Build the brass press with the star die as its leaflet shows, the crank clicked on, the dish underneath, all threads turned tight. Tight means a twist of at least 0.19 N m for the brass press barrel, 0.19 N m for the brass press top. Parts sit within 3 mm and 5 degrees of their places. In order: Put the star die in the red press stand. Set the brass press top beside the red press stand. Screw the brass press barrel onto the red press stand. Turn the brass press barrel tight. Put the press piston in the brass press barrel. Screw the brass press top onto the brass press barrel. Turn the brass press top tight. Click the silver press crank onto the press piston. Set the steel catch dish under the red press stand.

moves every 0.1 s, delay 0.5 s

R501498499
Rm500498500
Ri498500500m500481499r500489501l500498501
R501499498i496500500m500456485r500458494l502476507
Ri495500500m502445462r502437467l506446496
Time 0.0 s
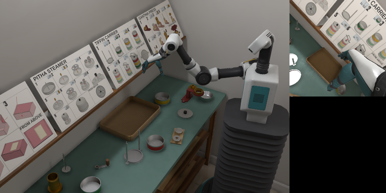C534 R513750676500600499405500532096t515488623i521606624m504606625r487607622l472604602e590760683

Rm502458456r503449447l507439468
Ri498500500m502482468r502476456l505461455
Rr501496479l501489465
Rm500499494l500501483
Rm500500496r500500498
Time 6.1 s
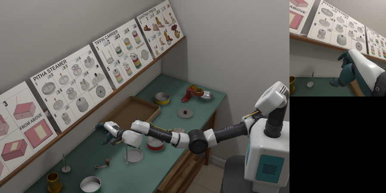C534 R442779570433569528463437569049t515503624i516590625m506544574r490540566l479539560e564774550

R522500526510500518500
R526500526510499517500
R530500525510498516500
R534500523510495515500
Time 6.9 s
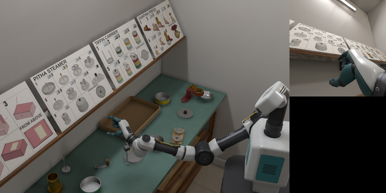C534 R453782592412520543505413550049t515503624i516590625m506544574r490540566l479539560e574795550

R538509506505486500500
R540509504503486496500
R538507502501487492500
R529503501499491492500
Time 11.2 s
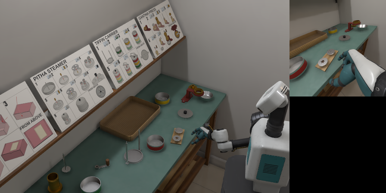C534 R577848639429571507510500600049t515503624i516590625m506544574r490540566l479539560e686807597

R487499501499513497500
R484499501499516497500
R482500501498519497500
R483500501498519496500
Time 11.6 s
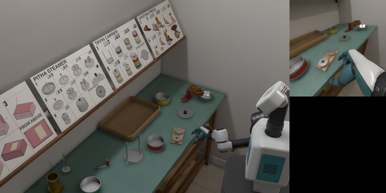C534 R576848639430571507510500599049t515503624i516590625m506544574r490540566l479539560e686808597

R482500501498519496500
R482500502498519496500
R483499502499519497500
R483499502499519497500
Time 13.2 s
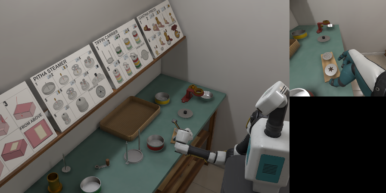C534 R556849644465581547580500561049t515503624i516590625m506544574r490540566l479539560e623828572

hold
R502498500
hold
R501498499
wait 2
R498505503t500505500i500495500
R495513507t500515500i500485500m500500498r500500498l500500498
R494515508t500507500i500493500m500500499r500500499l501500500
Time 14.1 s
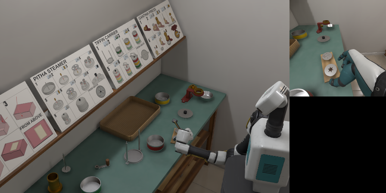C534 R557849644464581546579500561049t515503624i516590625m506544574r490540566l479539560e624828572

R495513507t500499500i500502500m500500501r500500501
R496510506m500500501r500500501l500500501
R496507504
R497503502
hold
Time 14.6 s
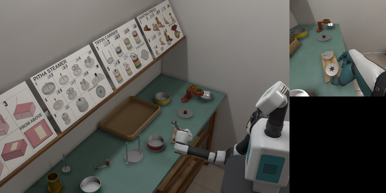C534 R555853646465581547579500561036t515512624i516581625m506544573r490540565l479539559e623827573

R501499499
hold
hold
hold
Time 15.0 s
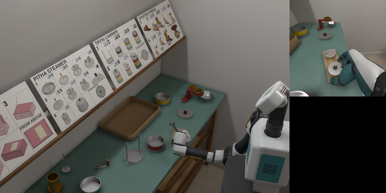C534 R553858649464581547579500561042t515508624i515586625m506544574r490540566l479539560e621827575

hold
Rt500506500i500495500
hold
Ri500495500
Rt500504500i500495500
Ri500495500
Rt500498500i499500500
Rt500503500i500497500m500500499r500500499l500500499
Rm500500497r500500497l501500498
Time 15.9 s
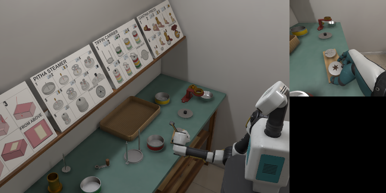C534 R553858649464581546579500561037t515512624i516583625m506544574r490540566l478539560e621826575

R500494499t500505500i500495500l501500497
R500487499m500500497r500500497
R500479500i500495500m500500497r500501498l500501498
R500475499r500501498
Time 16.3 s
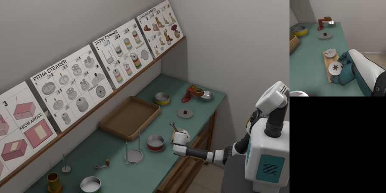C534 R553858649464581546579500561034t515512624i515580625m506544574r490540566l478539560e621826575

R501472499t501505499l500501499
R500468499
R500469499
R500476499
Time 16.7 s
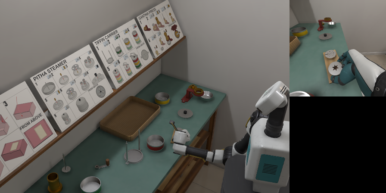C534 R553855649464581546579500561033t515513625i515579626m506544571r490540563l479539557e621826575

R501485499
R501492499
hold
hold
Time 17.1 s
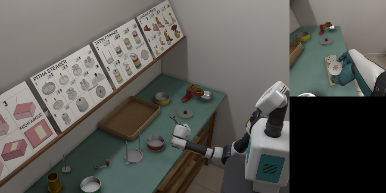C534 R553843649464581546579500561033t515514624i515579626m506544569r490541561l479540555e619826576

R500498499
B501495499
B503487497
B505477495
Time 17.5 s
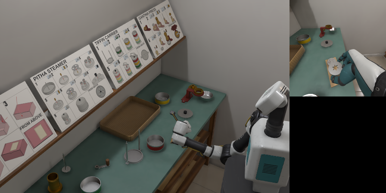C534 R553838649465581546579500561033t515514624i515579626m506544569r490541561l479540555e618825577

B508468493
B510460491
B511453490
B511447488
B512443487
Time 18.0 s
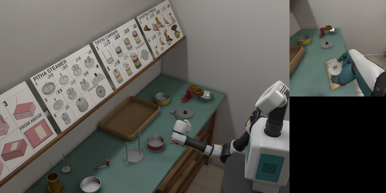C534 R554837652465581547580500560033t515514624i515579626m506544569r490541561l479540555e618825580

B513441487
Rt500504500i501495499m500500499r500501499l500500499 B514439487
B514439486
B513441487
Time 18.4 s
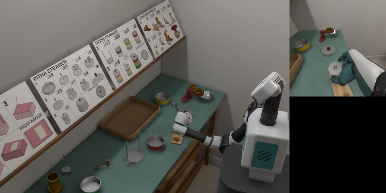C534 R559838674466581548581500558033t515514624i515579626m506544569r490541561l479540555e621825598

B513444488
B512450489
B510455490
B508462491
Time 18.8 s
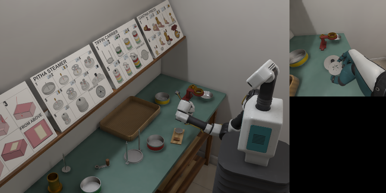C534 R567838704468581549584500555033t515513624i515578625m506544568r490541561l479541555e626825625

B507470493
B505479495
B503488498
hold
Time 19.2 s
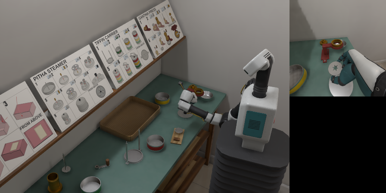C534 R576838731470581550586500552033t515513624i515578625m506544568r490542560l478540555e631825649

hold
hold
hold
hold
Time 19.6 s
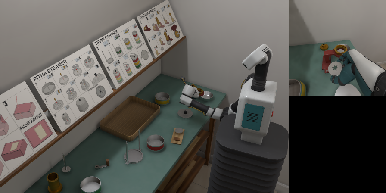C534 R580838744471581550587500550033t515513624i515578625m506544568r490542560l478540555e635825663

hold
hold
hold
hold
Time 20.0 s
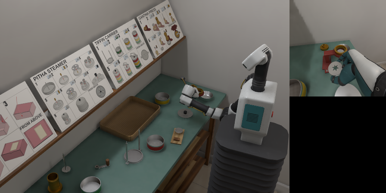C534 R580838743471581551587500550033t515513624i515578625m506544568r490542560l478540555e635825664

hold
R504488501500499500500
R510479505500497500500
R521478513500495500500
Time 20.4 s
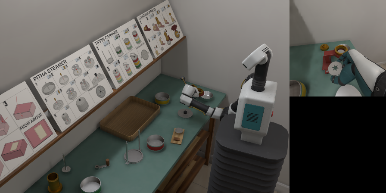C534 R580838744471581551587500550033t515513624i515578625m506544568r490542560l478540555e635825665

R532483521500494500500
R538492525500494500500
R538499524500495500500
R529501518500496500500
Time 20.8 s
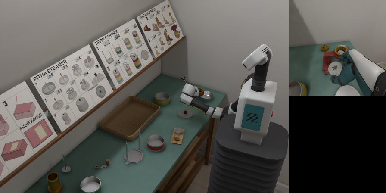C534 R581835745470581550586500551033t515513624i515578625m506544568r490542560l478540555e636825665

R518500511501497500500
R509499505
hold
hold
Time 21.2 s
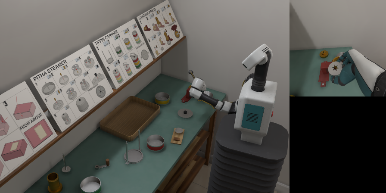C534 R595831754466581547581500558033t515513624i515578625m506544568r490542560l478540555e651823677

R500499499t502505500i500497500
hold
hold
R500498499
